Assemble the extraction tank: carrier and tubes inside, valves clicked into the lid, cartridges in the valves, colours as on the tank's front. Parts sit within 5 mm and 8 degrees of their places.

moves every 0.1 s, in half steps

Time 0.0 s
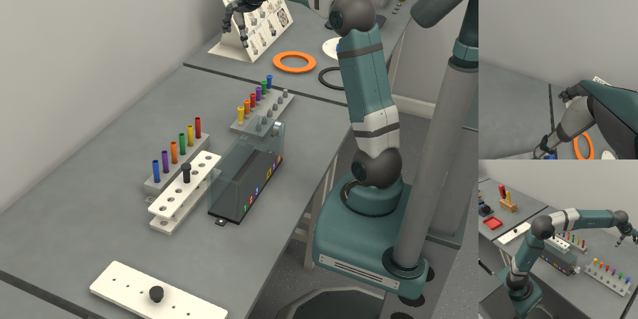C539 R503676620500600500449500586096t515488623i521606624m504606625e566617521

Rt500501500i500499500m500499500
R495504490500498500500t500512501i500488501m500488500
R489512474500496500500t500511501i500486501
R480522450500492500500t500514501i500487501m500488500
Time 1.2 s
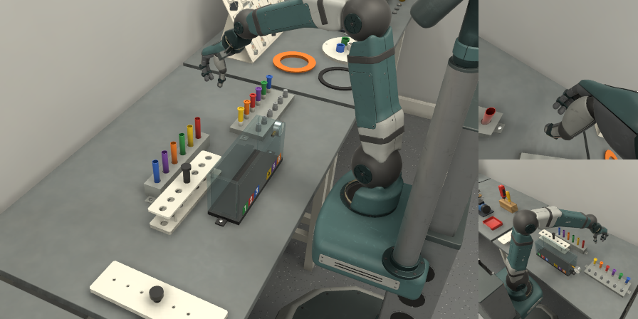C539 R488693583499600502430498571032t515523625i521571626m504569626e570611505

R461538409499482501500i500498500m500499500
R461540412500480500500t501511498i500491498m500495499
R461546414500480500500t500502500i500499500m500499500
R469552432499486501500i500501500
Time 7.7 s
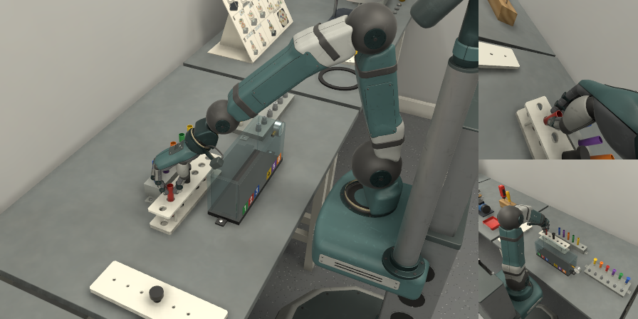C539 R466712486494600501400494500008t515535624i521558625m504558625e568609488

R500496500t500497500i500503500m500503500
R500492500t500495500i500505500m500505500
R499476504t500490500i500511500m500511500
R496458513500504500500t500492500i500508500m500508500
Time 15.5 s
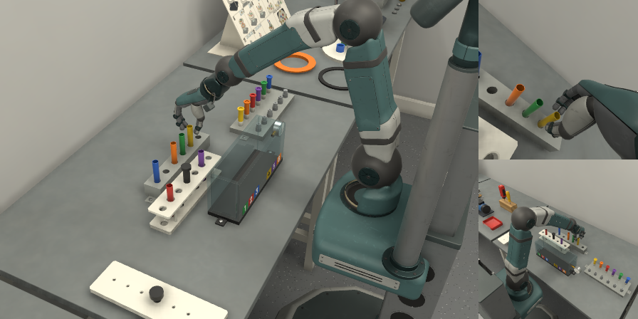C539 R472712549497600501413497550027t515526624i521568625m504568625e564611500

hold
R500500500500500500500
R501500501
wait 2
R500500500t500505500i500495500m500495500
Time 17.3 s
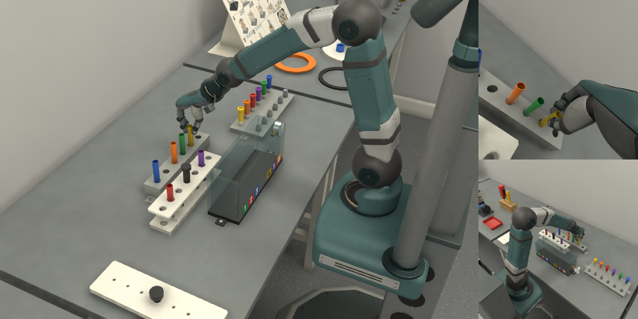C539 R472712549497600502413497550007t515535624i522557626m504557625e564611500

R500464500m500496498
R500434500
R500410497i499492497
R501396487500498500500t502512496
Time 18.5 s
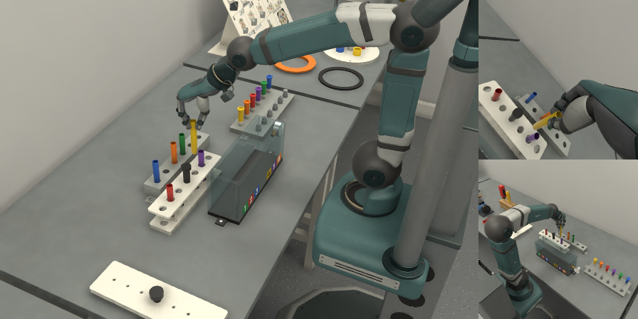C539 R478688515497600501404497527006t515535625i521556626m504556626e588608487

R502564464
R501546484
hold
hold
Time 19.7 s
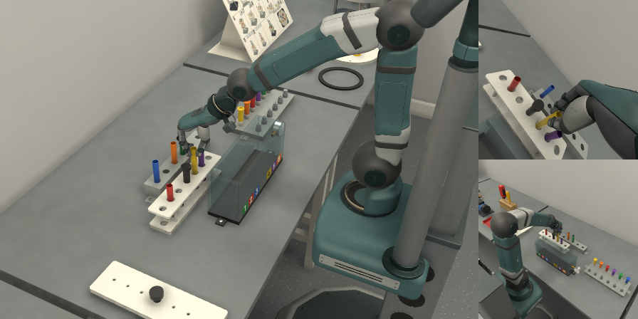C539 R478705512497600502403497523006t515535625i521556626m504556625e582608489

R500552500
R500538500
R503520500
R501508501
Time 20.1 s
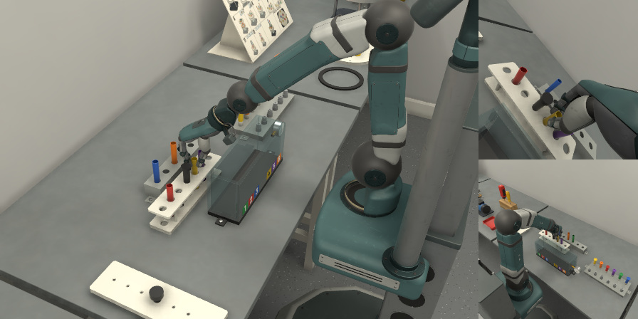C539 R478712512497600502403497523006t515535625i521556626m504556625e577608490

R500502500
hold
hold
R500498500t501507498i500495499m500498499
Rt500501500i500499500m500499500
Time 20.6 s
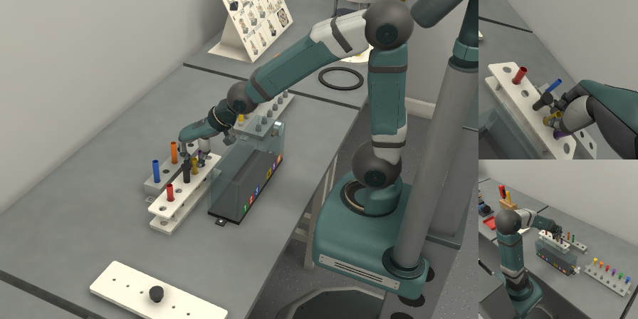C539 R478712512497600502403497523006t515535625i521556626m504556626e577608490

R500496500t500498500i500502500m500502500
R500492500t500496500i500504500m500504500
R499478501t500490499i500511499m500512499
R496460504i500511499m500512499
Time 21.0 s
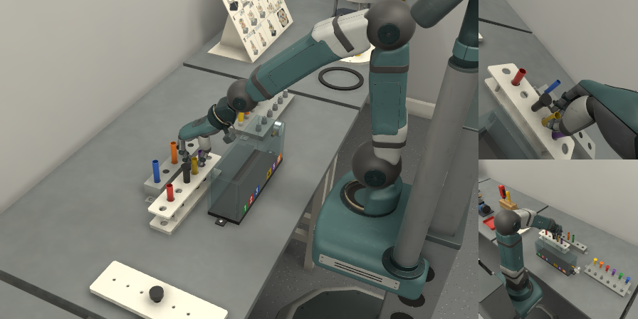C539 R478710512497600502403496523016t514530625i521561626m504561625e578608490

R488440513500504500500t501495500i500507500m500507500
R479436527500506500500i500502500
R461456546500510500500
R449488559499512499500t500501500
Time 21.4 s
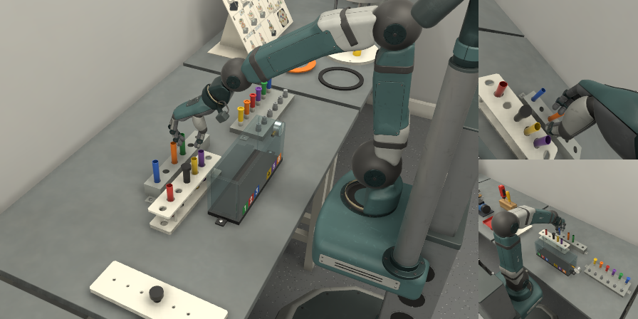C539 R473699517497600502404496527028t515525625i521568625m504568625e579608490

R447522560500512500500
R455546553499510501500
R469554537
R486552522501502501500
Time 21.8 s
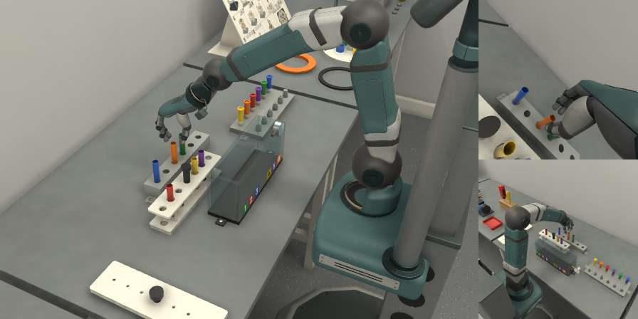C539 R463706528497600501406497534027t515526624i521568625m504568625e565610495

R496540510
R500526503
R500514500
hold
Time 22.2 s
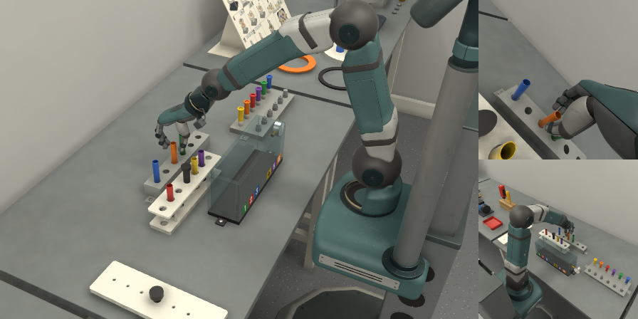C539 R463712529497600501406496534027t515526624i521568625m504568625e562611497

hold
hold
Rt500505500i500495500m500495500
hold
Rt500505500i500495500m500495500
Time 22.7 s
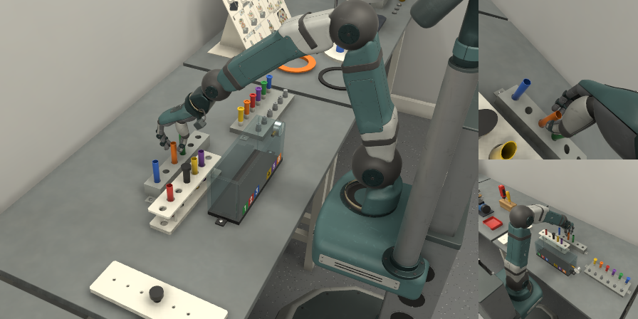C539 R463712529497600501406496534019t515530625i521564625m504564625e562612497

Rt500505500i500495500m500494500
Rt500505500i500495500m500495500
Rt500505500i500495500m500494500
Rt500505500i500494500m500494500
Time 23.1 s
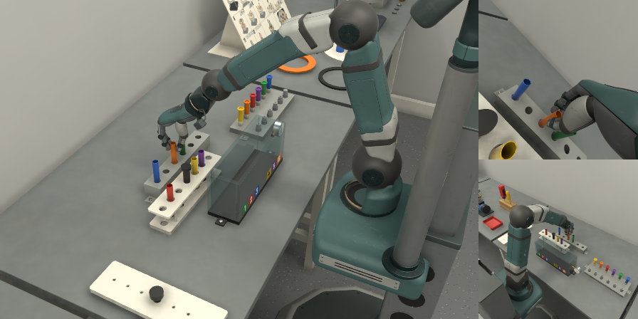C539 R463712529497600501406496534010t515534625i521559626m504558626e562611497

Rt500500499i500500499m500494500
Rt500505498i499497499m501499499
Rt501511497i499495498m501499498
Rt501512497i499493498
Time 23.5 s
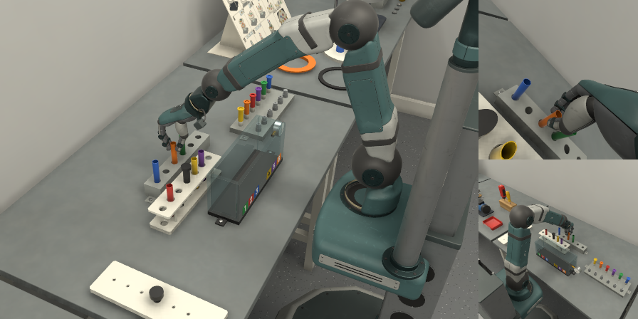C539 R463712529497600501406496534008t515535624i521558626m504557626e562612497

Rm500497498
R500488500t501509497
R500466500m500496498
R501440501
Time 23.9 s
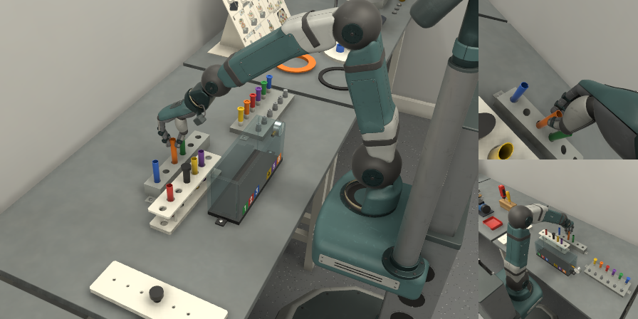C539 R463708529497600501406496534007t515535624i521558626m504557625e563611496

R503418500t501510497
R518420500500502500500
R547440499500504500500
R572472497500506500500i500493498
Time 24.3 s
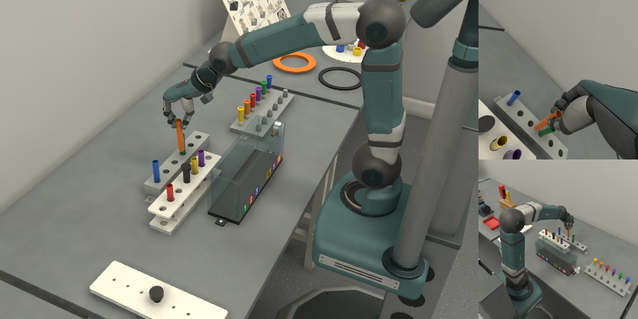C539 R469694528496600501407496536007t515535624i521558626m504557625e574608492

R588500498500506500500i500492497
R581516500500506500500t502512496m500495498
R562516499500506500500t502513496i499492497
R540510501
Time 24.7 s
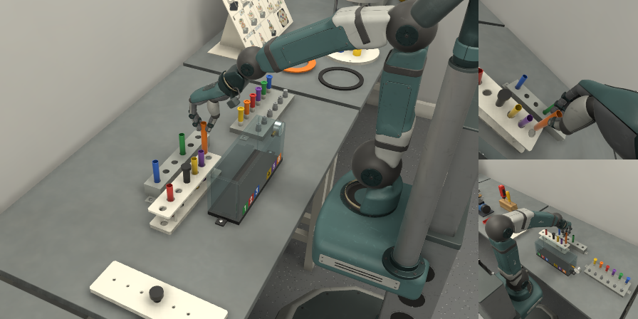C539 R485696528496600502408495540006t514536624i521557625m503557625e587608487

hold
hold
hold
R501500501
R501502501
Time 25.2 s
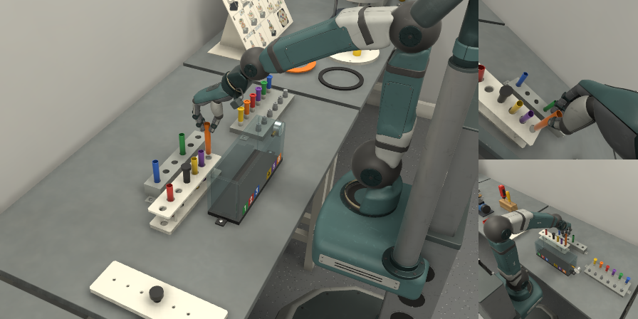C539 R486696528496600502409496540006t514536624i521557625m503557625e589608486

R501506501497504500500
R501510499495508503500
R501510499
R500510500
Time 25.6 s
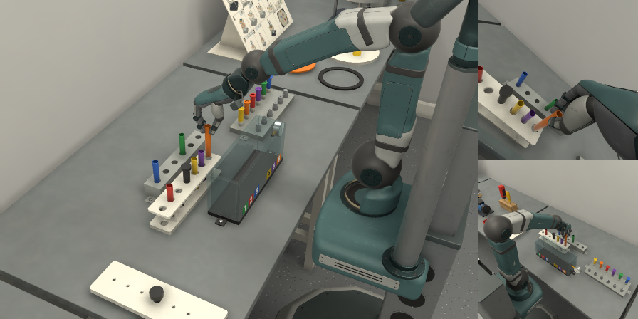C539 R486698528495600500410495543006t514536624i521557625m503557625e589608487

R500524500
R500542500
R500554500
R500556500
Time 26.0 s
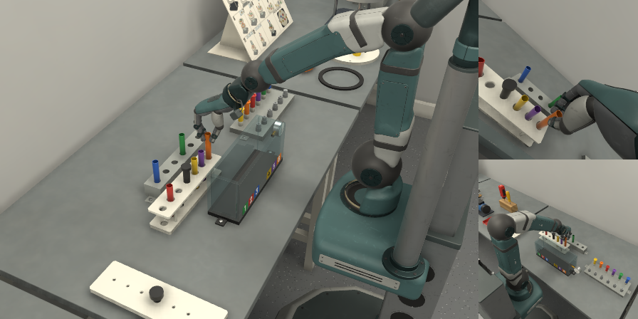C539 R486706528495600500410495543006t514536624i521557625m503557625e585608488

R501544501
R500528500
R500514500
hold
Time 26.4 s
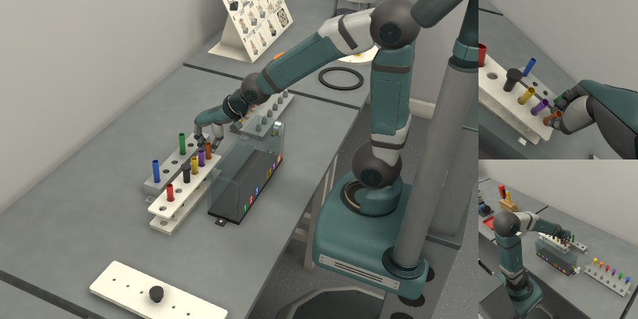C539 R486712528495600500410495543006t514536624i521557625m503557625e580608490

hold
hold
R500498500t502506498i500496498m500498499
Rt500501500i500499500m500499500
R500496500t500498500i500502500m500502500
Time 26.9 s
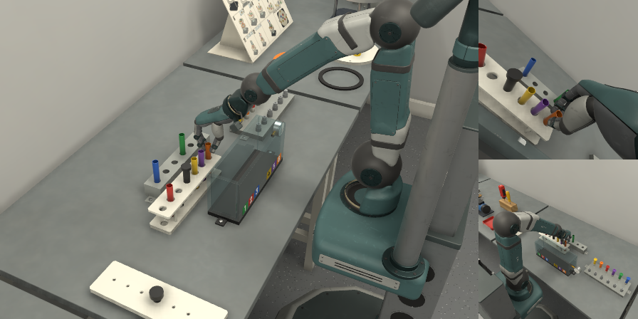C539 R486712528495600500410495543007t515535624i521558625m503557625e580608490

R500494500t500496500i500504500m500505500
R500476500t500491500i500510500m500511500
R496456502t500491500
R477444514t500495500i500506500m501506500
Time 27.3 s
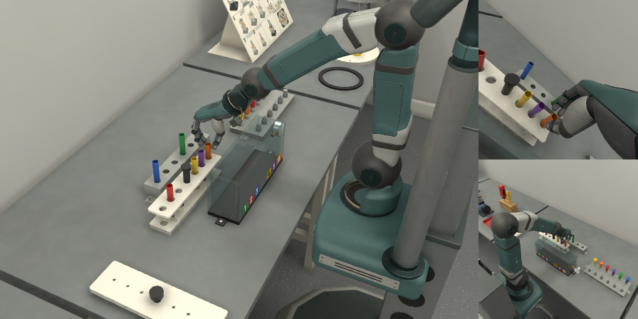C539 R486707528495600500410495543024t514527624i521566625m503566625e583608489

R452446530501500499500i500501500
R429476544503498497500t501500500
R420510547503498497500
R438542536
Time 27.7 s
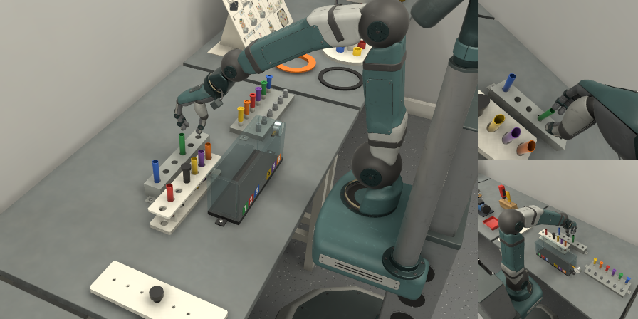C539 R473702536497600501410497543027t515526624i521568625m504568625e573609494

R464556522
R486548509
R495534503
R499518501
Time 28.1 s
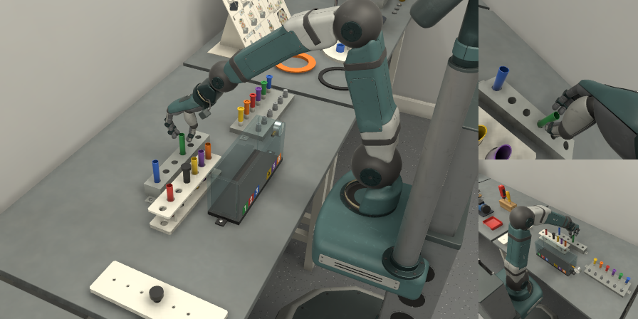C539 R468712539497600501410497543027t515526624i521568625m504568625e564611498

hold
hold
hold
Rt500505500i500495500m500495500
hold
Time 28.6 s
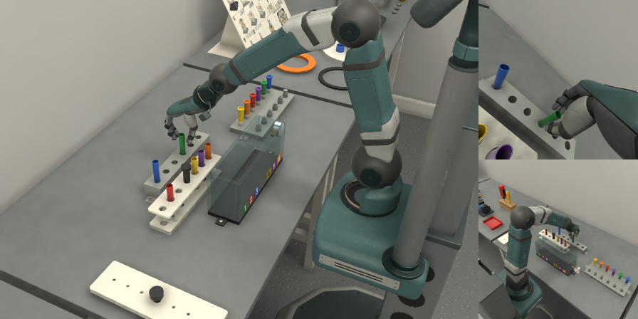C539 R468712539496600501410496543025t515526624i521567626m504567625e563611498

Rt500505500i500494500
Rt500504500i500494500m500495500
Rt500504500i500494500m500495500
Rt500504500i500494500m500495500
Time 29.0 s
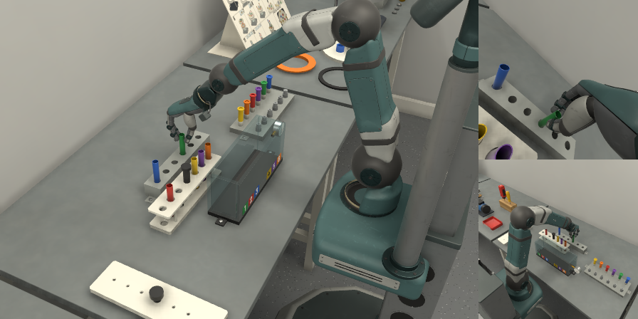C539 R468712539496600501410496543013t515532624i521559626m504560625e563611498

Rt500505500m500495500
Rt500499500i500500499m500495500
Rt500503499i499497499m500499500
Rt500508497i499494498m500499499
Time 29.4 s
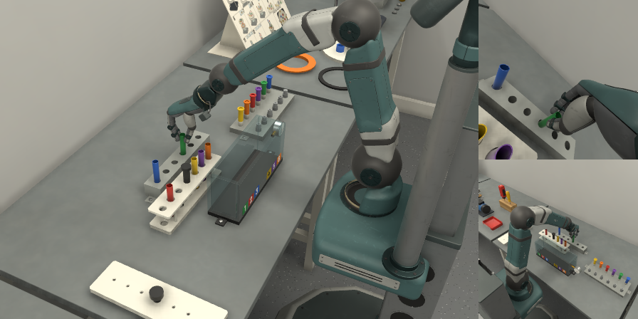C539 R468712539496600501410496543009t515532625i522557625m504557626e563611498

Rt501512496i499492498
Rm500498498
R500488500t501510497m500497498
R500466500
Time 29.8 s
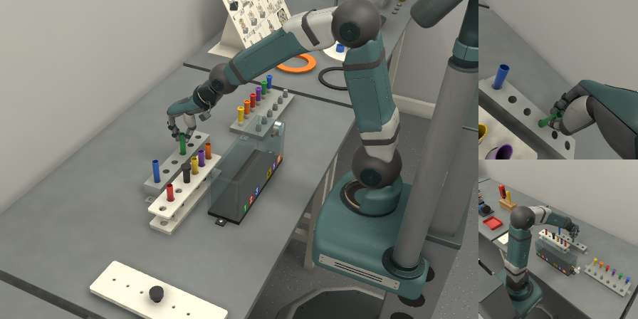C539 R468712539496600501410496543007t515535624i521556626m504558625e564611498

R501436499
R501412496501498499500
R497406479501494499500i500492497
R494416449500490500500
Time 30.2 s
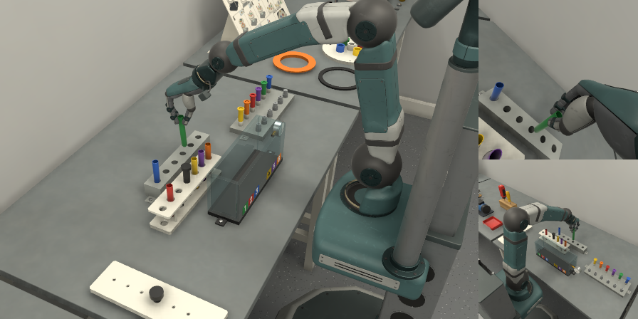C539 R467695537497600502409496541007t515535624i521556626m504558625e571609494

R491432420499484499500t502510497m500496499
R490450403499480499500t502511497
R488464393500478500500t502512497i499492497
R487468389499476501500t502513496i498491497m501496498
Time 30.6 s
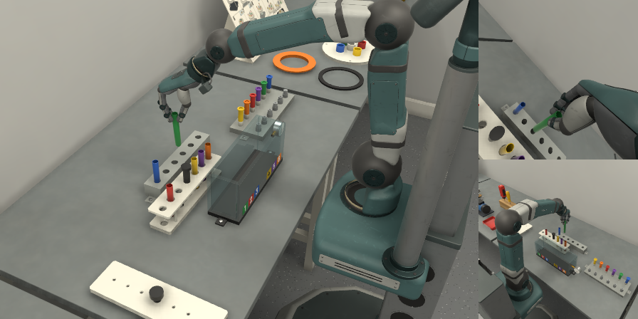C539 R466684519497600501404497528006t515535624i522555625m504557625e578608490

R487470386500476500500
R487476386499476499500
R486490383499474499500
R488508385499476501500
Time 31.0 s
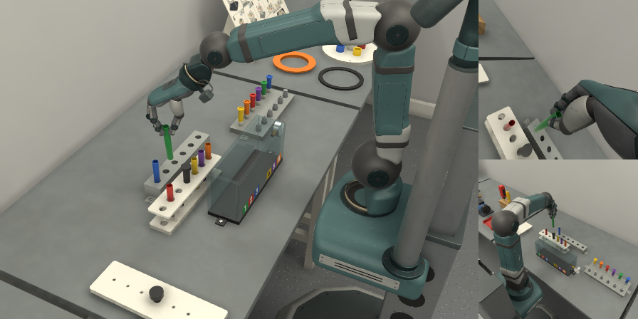C539 R463679496497600500401497510006t515535624i521556626m504557625e580608488

R487536397499478501500
R491566420497484500500
R494580446499490499500
R498570469
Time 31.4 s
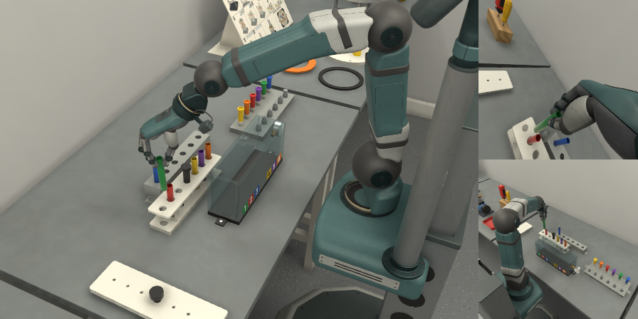C539 R461690480497600499400497498006t515535624i521556626m504557625e575608487

R501548484499498501500
R500522494
R500506497500500500500
hold
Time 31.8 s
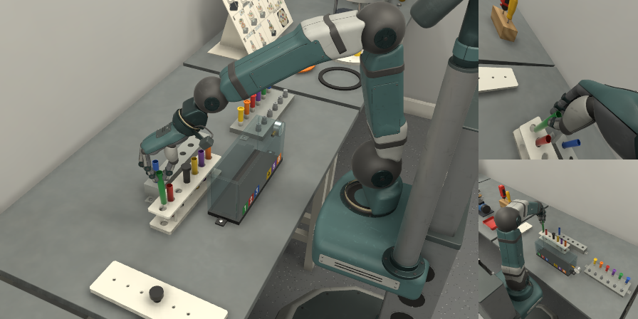C539 R461696478496600499400496497006t515535624i521556626m504557625e572609487

hold
R501502499496504504500
R501506499492510509500
R503506500493508507500
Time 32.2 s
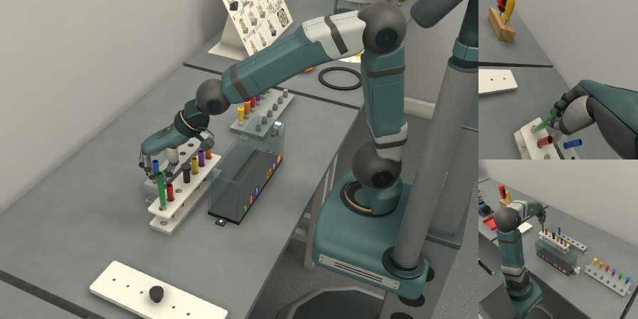C539 R461697478493600496400493500006t515535624i521556626m504557625e573608487

R501504501
R500504500
R500510500
R500526500
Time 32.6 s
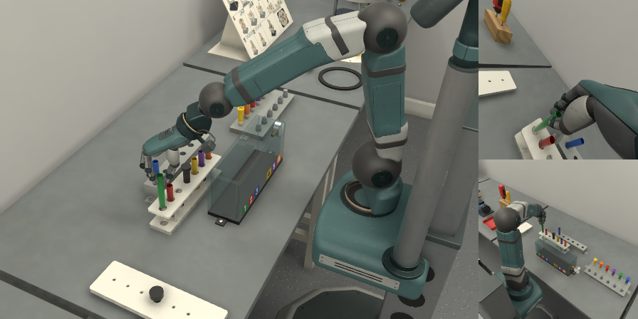C539 R461698478492600495400492502006t515535624i521556626m504557625e573608487

R500542500
R500554500
R500554500
R500544500
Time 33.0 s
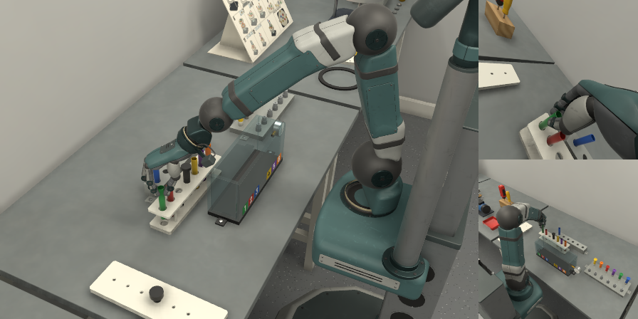C539 R461708478492600495400492502006t515535624i521556626m504557625e568610487

R500528500
R501514501
hold
R500500500
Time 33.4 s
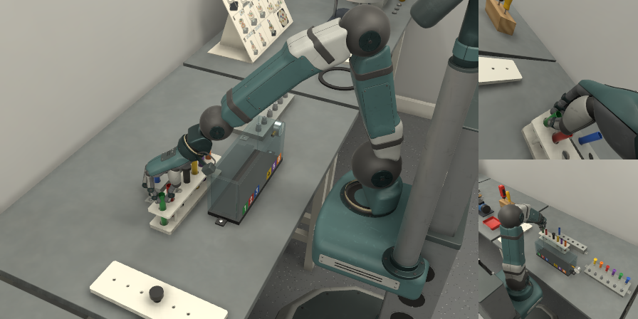C539 R461712478492600495400492502006t515535624i521556626m504557625e565610487

hold
Rt502509497i500492497m500497498
Rt501503499i500497499m500499499
R500498500t500499500i500501500m500501500
Rt500497500i499504500m500504500
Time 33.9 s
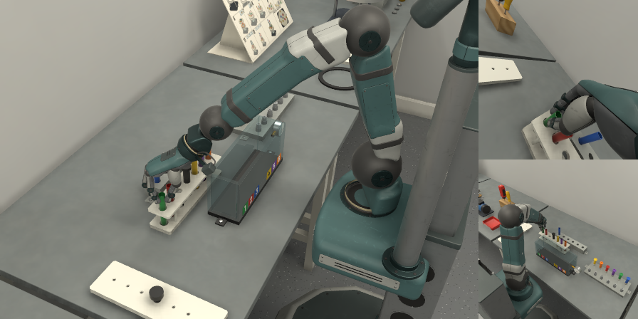C539 R461712478492600495400492502008t515534624i521556626m504557625e565610487

R500494500t500495500i499505500m500505500
R500478500t500490500i500513499m500511500
R497460506t500494500i500510500m500508501
R494450527501504499500i501506500
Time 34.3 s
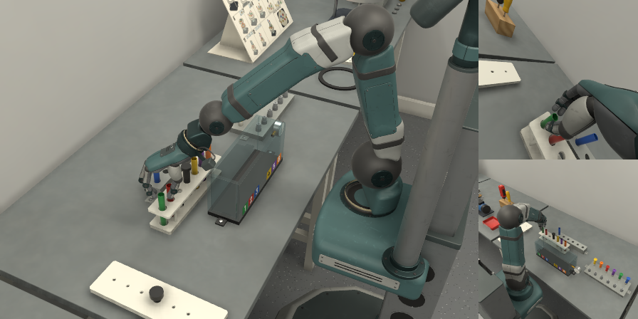C539 R461709478492600495400492502023t515527624i521565625m504565625e568609487

R489452552503508497500m500501500
R480470576503512497500
R475492593504516496500
R474512601504516496500
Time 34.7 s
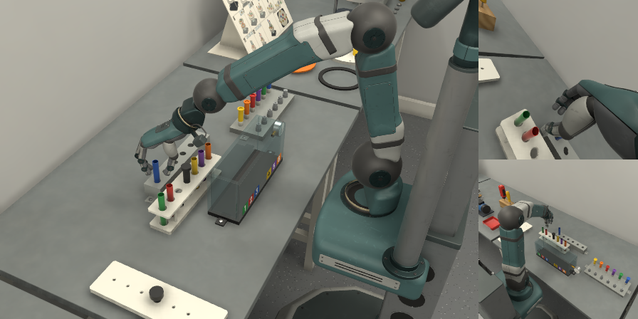C539 R457701492494600498401495510028t515525624i521568626m504568625e568610489

R477524598505514497500
R484536575504510498500
R491544549501506499500
R496540526501504499500
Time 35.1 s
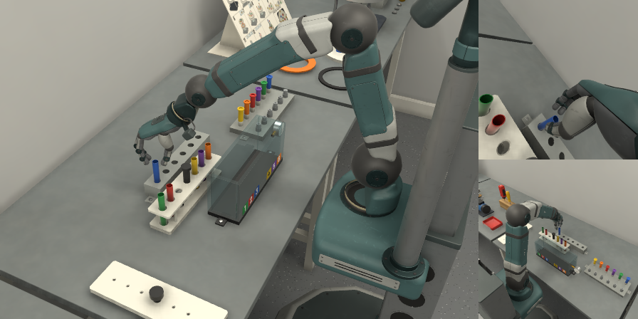C539 R454708507496600500402496518028t515525624i521568626m504568625e560612492

R499532513
R500516506
hold
hold
